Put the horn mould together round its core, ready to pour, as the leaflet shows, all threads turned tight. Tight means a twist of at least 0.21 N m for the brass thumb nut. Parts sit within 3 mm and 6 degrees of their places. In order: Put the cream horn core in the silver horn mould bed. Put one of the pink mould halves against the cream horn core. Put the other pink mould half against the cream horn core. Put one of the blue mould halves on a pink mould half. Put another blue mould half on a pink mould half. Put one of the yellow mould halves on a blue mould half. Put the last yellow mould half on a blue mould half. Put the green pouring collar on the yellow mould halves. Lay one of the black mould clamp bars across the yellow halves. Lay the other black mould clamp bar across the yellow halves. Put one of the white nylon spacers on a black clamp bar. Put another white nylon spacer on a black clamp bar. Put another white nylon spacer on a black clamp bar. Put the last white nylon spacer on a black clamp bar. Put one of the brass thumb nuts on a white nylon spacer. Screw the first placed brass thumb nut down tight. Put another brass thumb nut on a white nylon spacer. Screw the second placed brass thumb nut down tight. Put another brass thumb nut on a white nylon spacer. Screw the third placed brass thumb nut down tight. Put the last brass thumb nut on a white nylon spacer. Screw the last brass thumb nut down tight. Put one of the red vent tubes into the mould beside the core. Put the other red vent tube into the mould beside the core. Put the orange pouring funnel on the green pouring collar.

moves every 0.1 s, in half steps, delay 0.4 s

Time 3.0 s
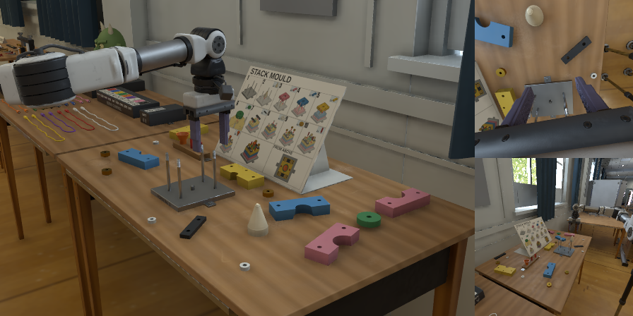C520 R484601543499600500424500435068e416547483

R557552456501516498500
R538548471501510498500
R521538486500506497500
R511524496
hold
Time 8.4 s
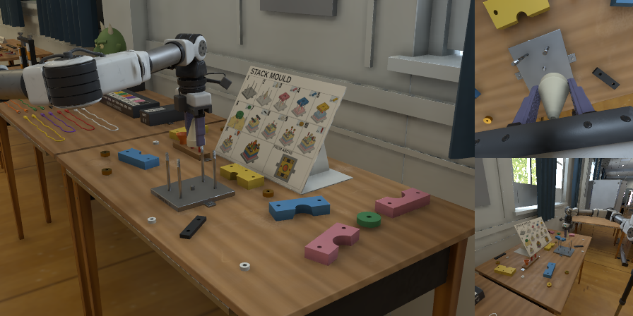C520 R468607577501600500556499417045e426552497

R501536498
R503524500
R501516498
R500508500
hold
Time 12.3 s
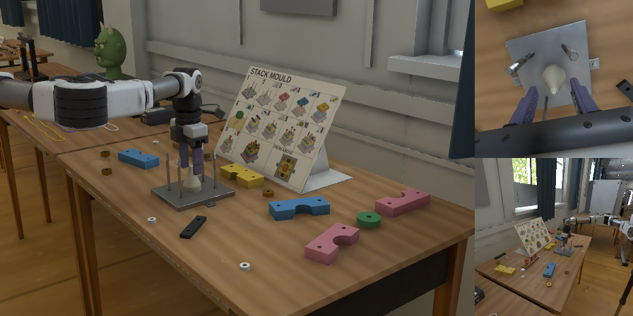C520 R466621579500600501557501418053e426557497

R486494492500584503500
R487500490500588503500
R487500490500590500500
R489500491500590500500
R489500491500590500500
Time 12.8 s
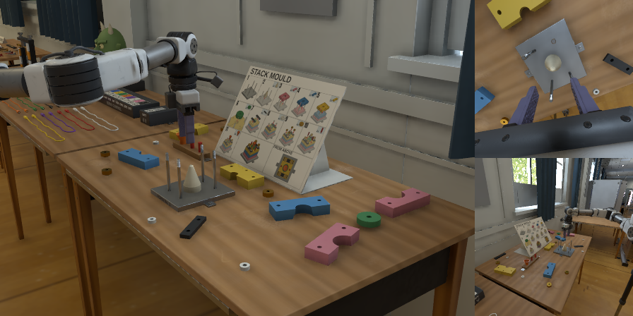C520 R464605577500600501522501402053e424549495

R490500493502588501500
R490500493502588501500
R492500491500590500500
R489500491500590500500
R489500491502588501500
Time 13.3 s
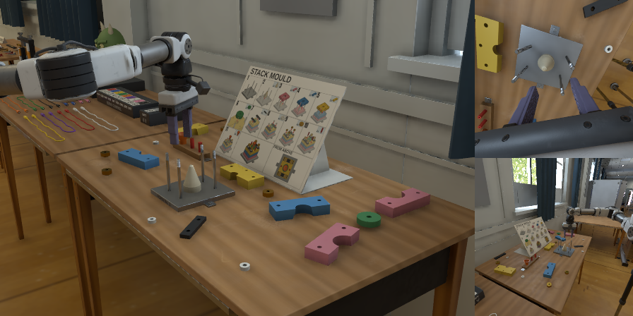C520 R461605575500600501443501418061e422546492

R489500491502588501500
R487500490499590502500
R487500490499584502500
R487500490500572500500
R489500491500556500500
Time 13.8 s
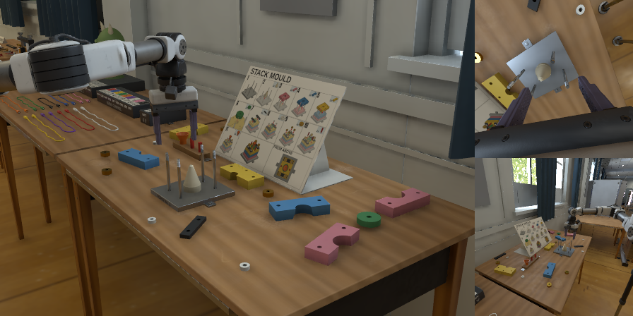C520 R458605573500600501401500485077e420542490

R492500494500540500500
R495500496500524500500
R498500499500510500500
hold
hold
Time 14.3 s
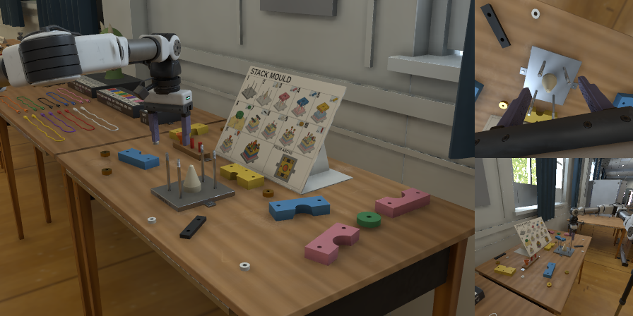C520 R455605570500600500412500548077e417538488

R500500500500500500500 B501499500
B502496499
B504491499
R501500498 B506486498
B509482498
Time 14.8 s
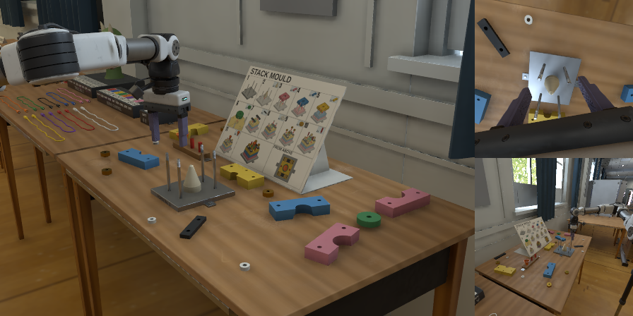C520 R455605570500600500416500554077e417538488

B511478497
B513474496
B515470495
B517466495
B518463495
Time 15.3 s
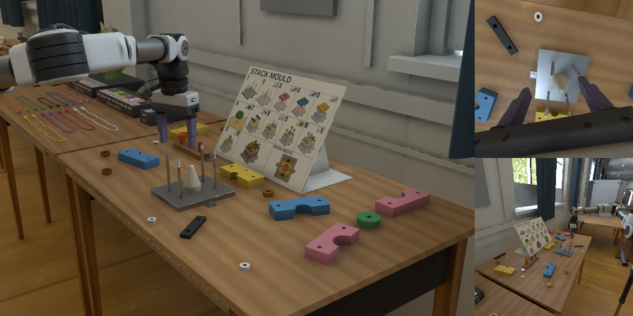C520 R463605565500600500416500555077e425538483

B519461495
B520459494
B521458494
B522456494
B523455494
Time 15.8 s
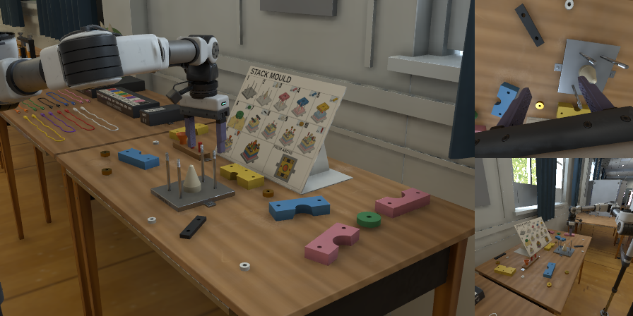C520 R483605554500600500417500556077e443538473

B522455493
B522456493
B522457494
B521458494
B520459494
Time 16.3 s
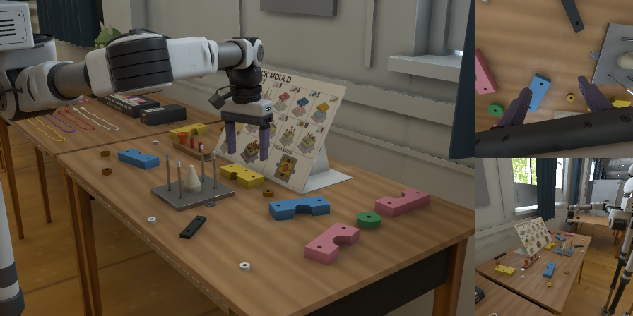C520 R508605539500600500419500558077e466538459

B519461494
B518464495
B516467496
B514471496
B513475496
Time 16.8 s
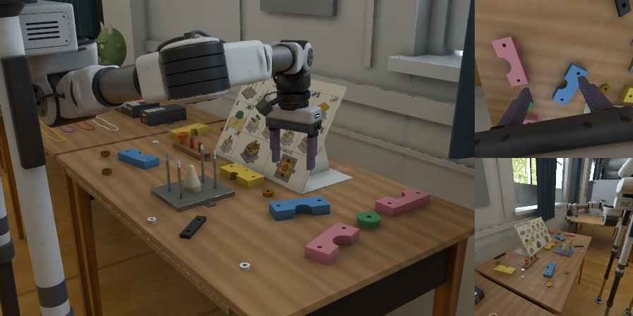C520 R531605524500600500420500560077e488538445

B511479497
B509482498
B506487498
B504492498
hold
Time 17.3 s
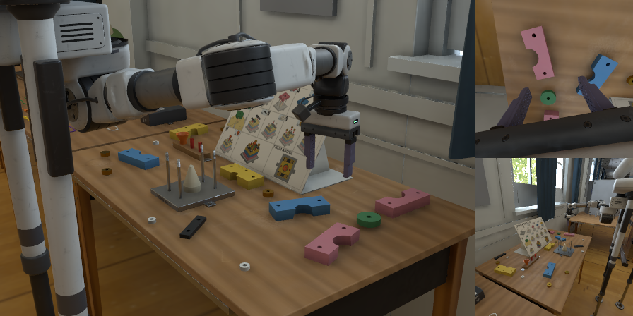C520 R547605514500600500421500561077e502538436

hold
hold
hold
hold
R502522497
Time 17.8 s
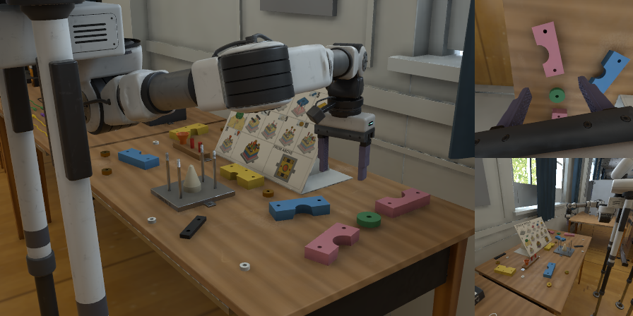C520 R551605511500600500421500562077e506538433

R504546495
R505570496
R504586498
R501598498
R500600500500498500500
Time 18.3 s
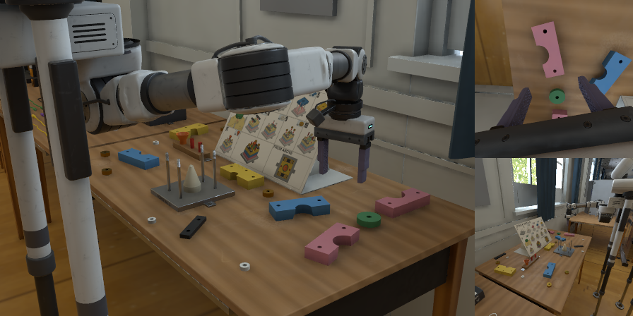C520 R551610511500600500421500562077e506540433

R500584500
R501562498
R501538498
R500522500
hold
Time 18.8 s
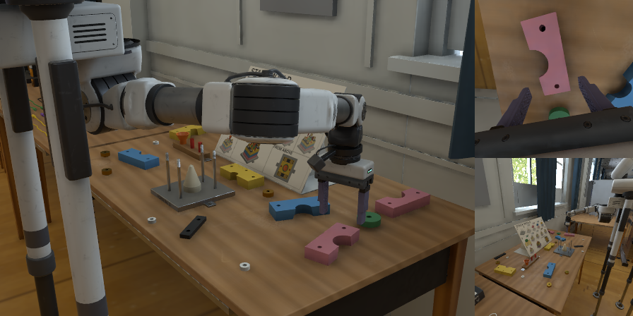C520 R551634511499600500421500561077e509552434

hold
R500498500500500500460
R500500500500500500460
R500500500500500500460
R500500500500500500460
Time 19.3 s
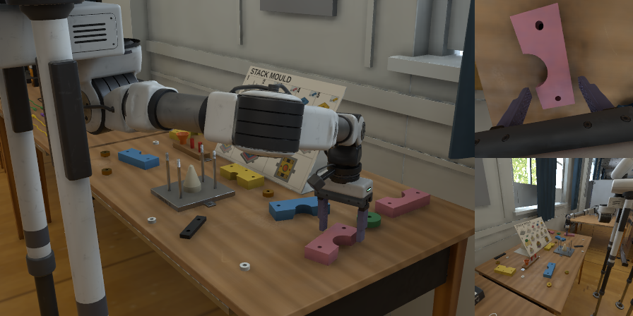C520 R552639511500600500421500561077e510555434

R500500500500500500460
R500500500500500500490
R500500500500500500490
R500500500500500500490
hold
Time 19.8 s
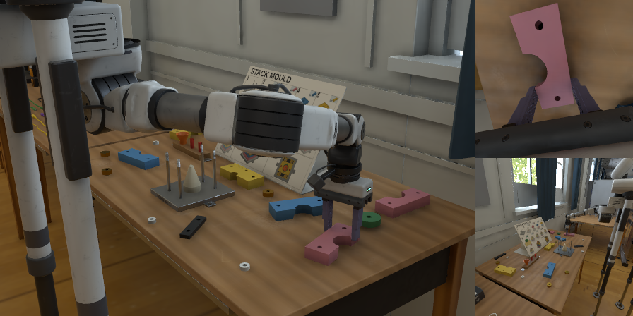C520 R552639511500600500421500561055e510555434

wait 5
R500490500
R496476502500498500500
R478458516500484500500
R456444531500468500500
R436446544500454500500
R424454553499444502500
R418462558499436502500e514486518
R416466559499428502500
R416468556499424502500
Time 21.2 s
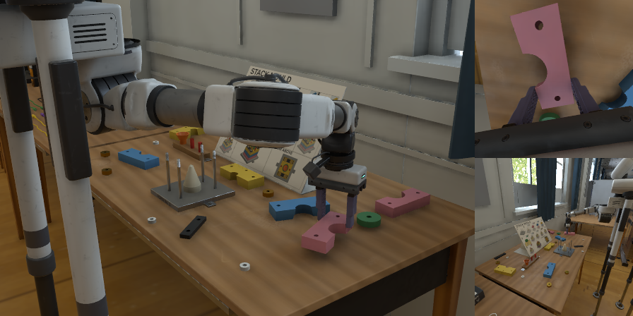C520 R545630515500600500412500548055e510548434

R418468558500420500500
R419472556502418501500
R420472555500418503500
R423472554499418502500
R423472554500418500500
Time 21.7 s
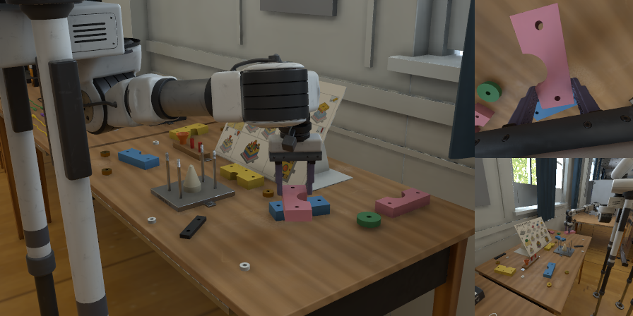C520 R523620529500600500401500486055e514544442

R421472553500418500500
R421472553500418500500
R419472556500418500500
R418472558500418500500
R415472558502420501500
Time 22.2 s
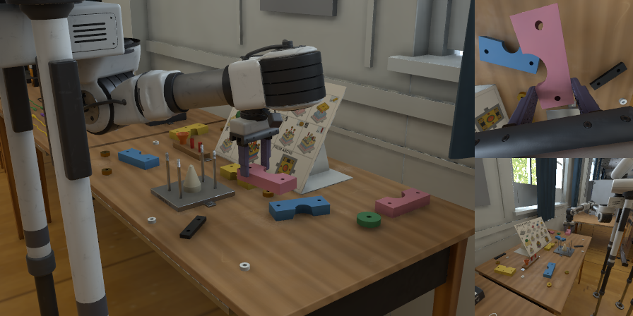C520 R502613543500600500438500421055e522542458

R415472558502424501500
R415476558500430500500
R415480558500438500500
R424490553500450500500
R437500542502462501500
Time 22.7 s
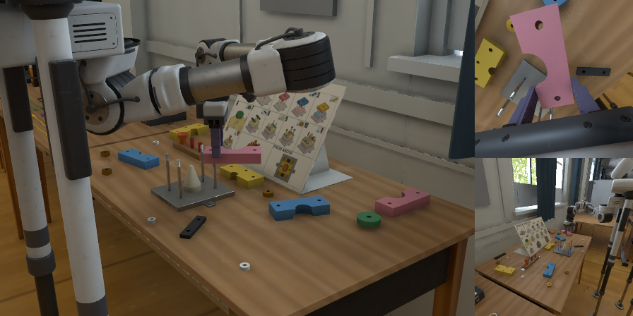C520 R481606558499600500509500400055e528540484

R458512528502476501500
R477518517500486500500
R491512508500492500500
R499504502
hold
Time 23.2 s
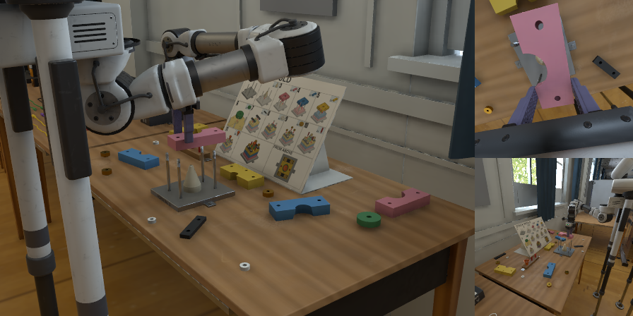C520 R462603570499600500552500415055e527539506

hold
R500498500501500498500
hold
hold
R509504489e504508485
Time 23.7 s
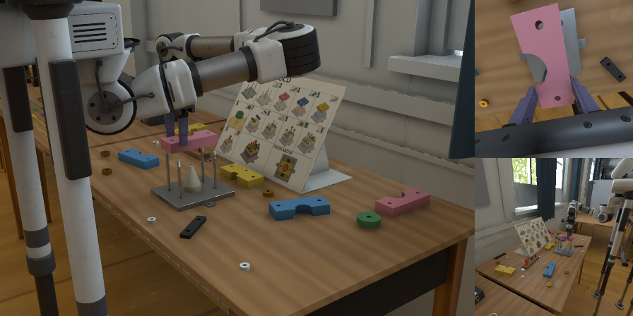C520 R459606572499600500558501419055e526541511

R516506479e506510472
R520508475e506508466
R516506477498500499500e506504472
R511506483
R506506492
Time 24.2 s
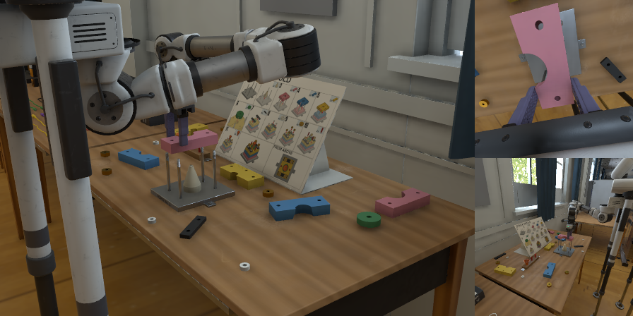C520 R460606571499600500558501419055e527542508

R504510498
R500512500
R500516500
R500520500
R500522500
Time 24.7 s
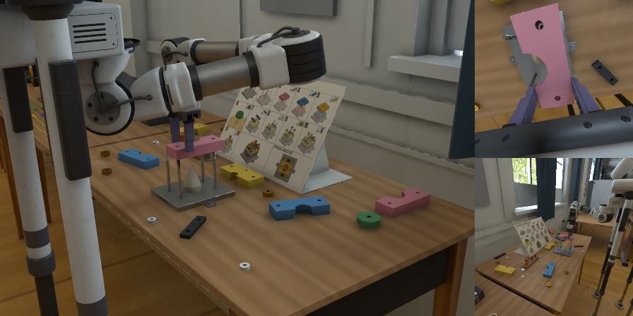C520 R463608567500600499558500419055e528543504

R500520500
R500514500
R500510500
hold
hold
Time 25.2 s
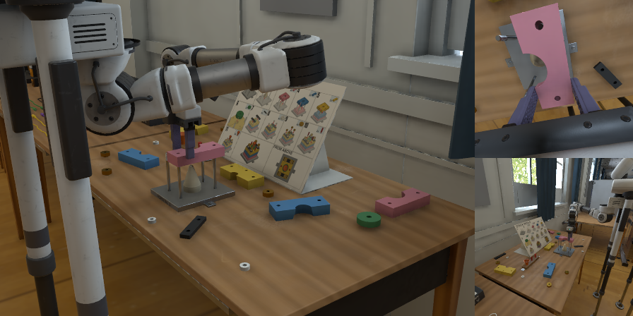C520 R463614567499600499558500419055e529546504

hold
R500522500
R500546500
R500558500
R500558500
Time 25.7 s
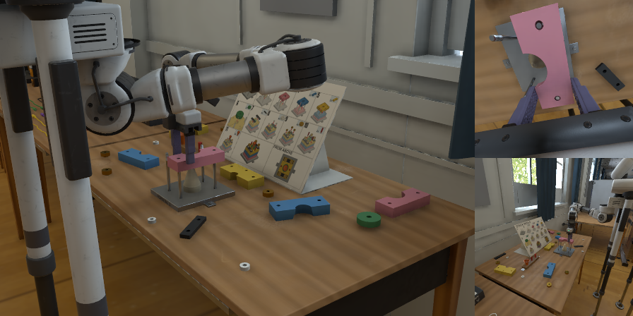C520 R463615567499600499558500419055e529547505

R500556500
R501552498
R503536500
R503518500
hold
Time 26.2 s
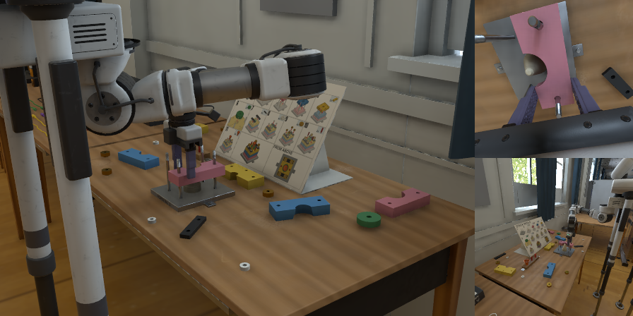C520 R463627567499600499558500419055e529552506

hold
hold
R500500500500500500510
R500500500500500500506
hold
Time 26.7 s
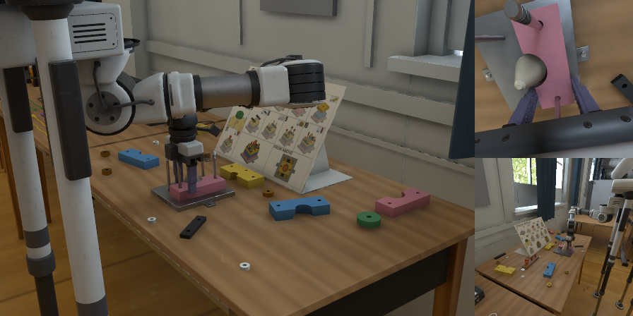C520 R463635567499600500558500419055e529556507

hold
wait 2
R500494500
R500482500
R500456500
R498424499
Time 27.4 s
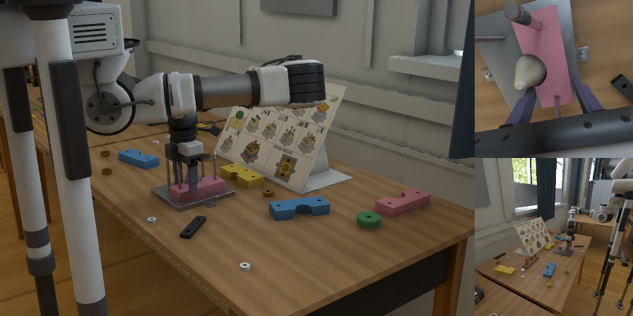C520 R463635567499600500558500419061e529556507

R498400499e498454486
R497390500
R520412497
R555452492
R588488484500500500517
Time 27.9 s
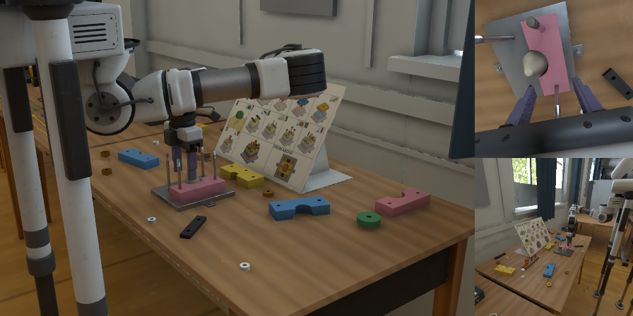C520 R463620567499600500558500419061e529548505

R605508482
R610516482
R613518481
R613518481
R611518480
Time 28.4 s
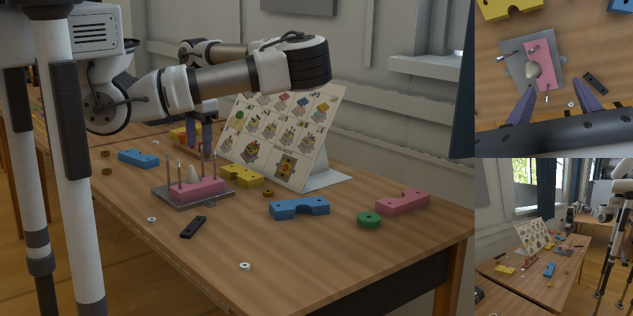C520 R479609564499600500559501419064e529545489

R611518480
R613518481500502497500
R612518483
R610518482
R610516482
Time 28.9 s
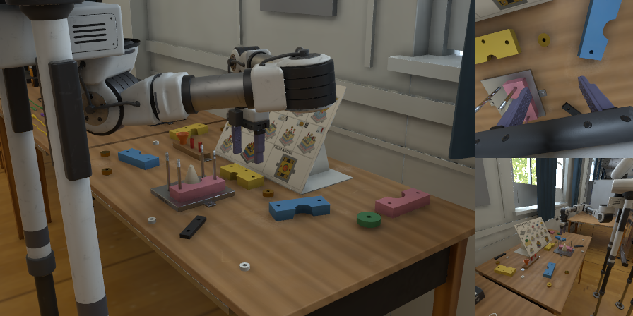C520 R509614560499600500559501419078e528549471

R610518482
R610518482
R610516482
R612516483
R612518483
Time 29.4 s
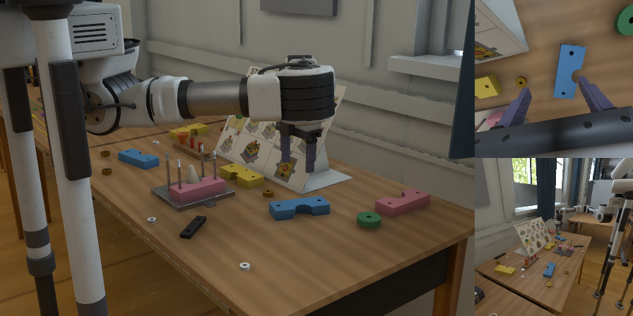C520 R538618555499600500558500419078e527553466

R610520482
R610522482500502497500
R602522485
R588522487
R566522490
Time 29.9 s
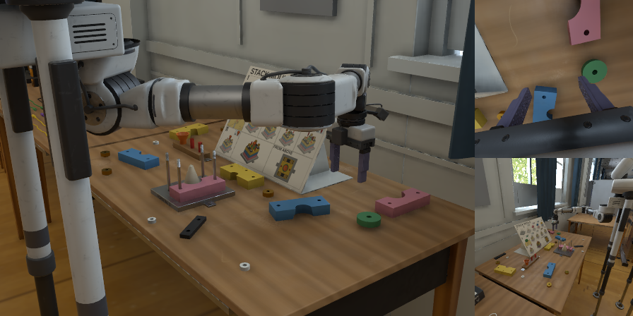C520 R568623550499600500558501418078e528556470

R544520496
R523516500
R510508500
hold
hold
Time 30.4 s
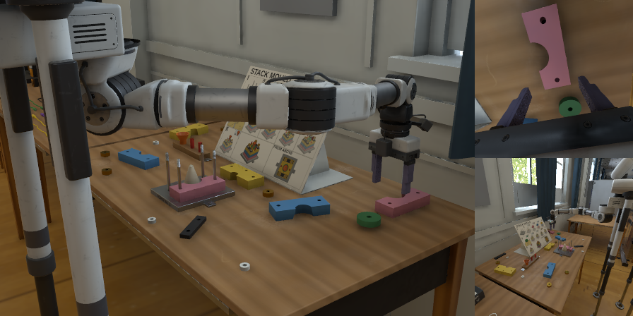C520 R589629547500600500557500418078e530561479

hold
hold
R496516505
R495532506
R496538505
R499534502
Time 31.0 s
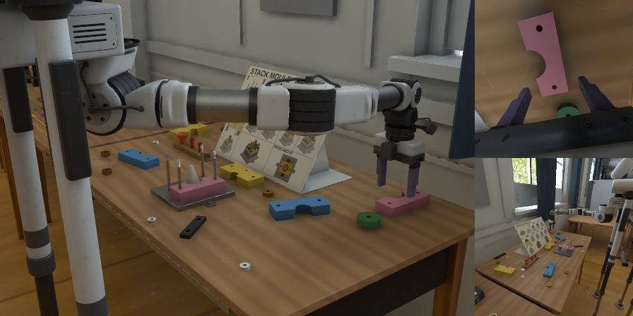C520 R590630547500600500557500418078e530561480

R499526502
R500516500
hold
R500502500
R500500500500500500460
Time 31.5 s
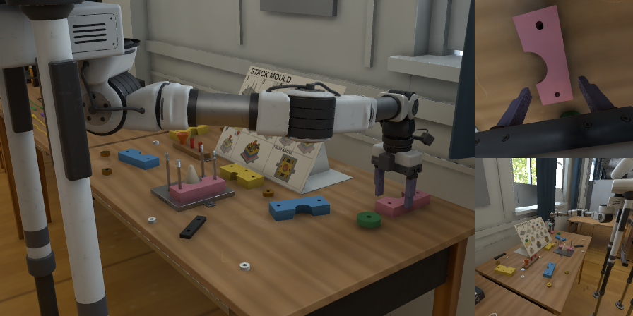C520 R589638548500600500557500418078e530565481

R500500500500500500460
R500500500500500500460
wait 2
R500500500500500500460
R500500500500500500490
R500500500500500500490
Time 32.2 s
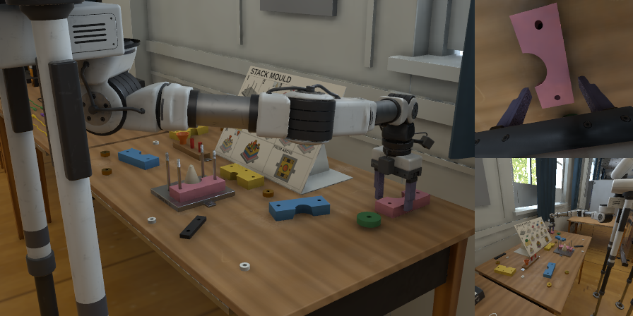C520 R589639548500600500557500418071e530566481

R500500500500500500490
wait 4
R500486500
R494470501500504500500
R469452511500520500500
R439444521501538498500
R414448527501552498500e495476464
R401456530502564501500
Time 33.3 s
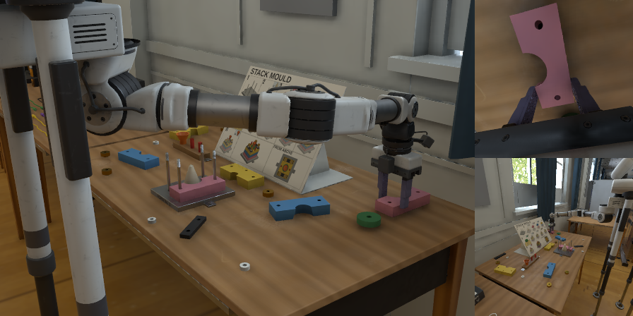C520 R589637548500600500556500417055e530564481

R398462535502574501500
R395466535502580501500
R395468535502586501500
R396470533502590501500
R399470533502590501500
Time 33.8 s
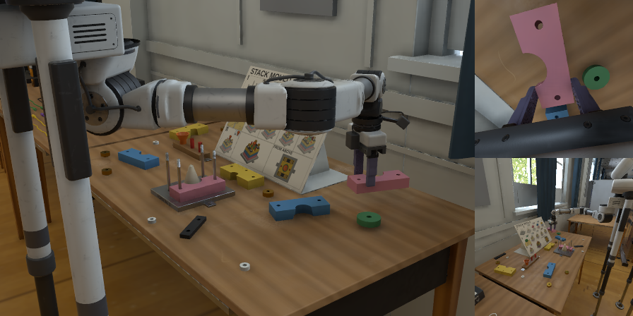C520 R567624555501600500510500400055e529557473

R402472533502590501500
R403472534500590500500
R404474532499590502500
R404474532502590501500
R403472531502590501500
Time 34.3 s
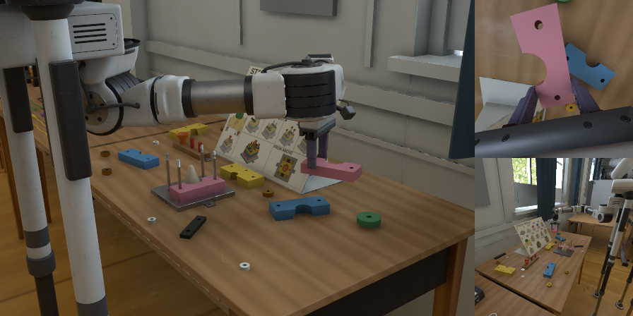C520 R540617563501600500435500424055e528551473

R400470531500590500500
R399470533500590500500
R398472535500588500500
R395474535500584503500
R392476535502578501500e492470569
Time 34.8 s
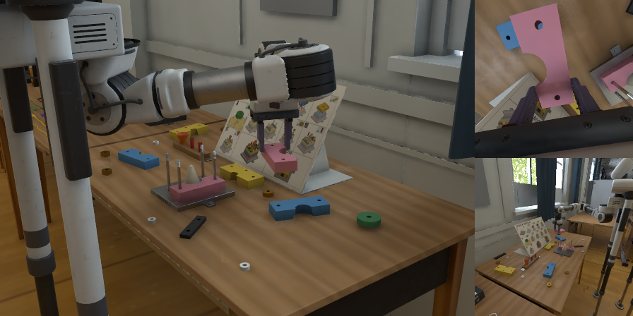C520 R514609571500600500400500496055e529544482

R393480534500572500500
R404490529499558502500
R420500525499544502500
R447512517502530501500
R471518511502518501500
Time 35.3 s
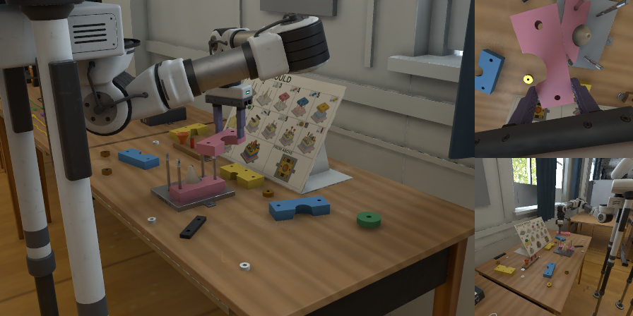C520 R486603580500600500424500564055e527534499

R489512504
R497504500
R500500500500502500500
hold
hold
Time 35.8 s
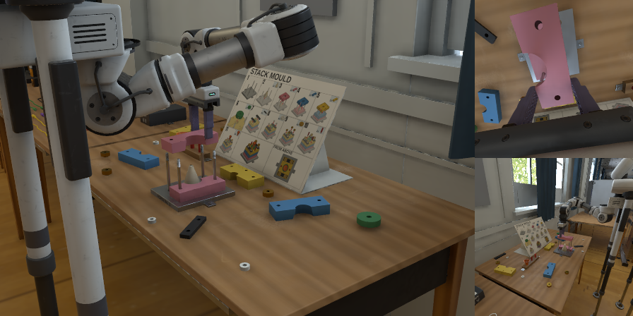C520 R474606583500600500442500581055e524532510

hold
R494502508
R487506517
R483508522
R487506520
R492504514500498503500
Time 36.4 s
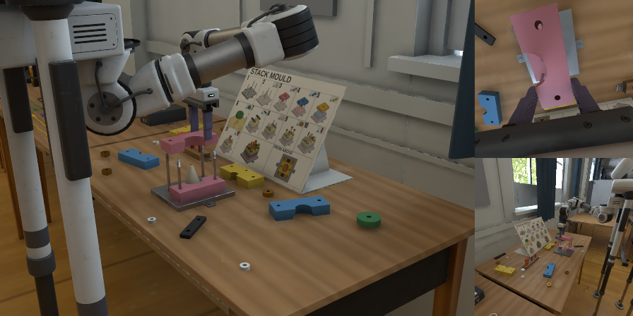C520 R473606584500600500442500582055e524532511

R495504506
R498508503
R499512502
R500516500
R498520499
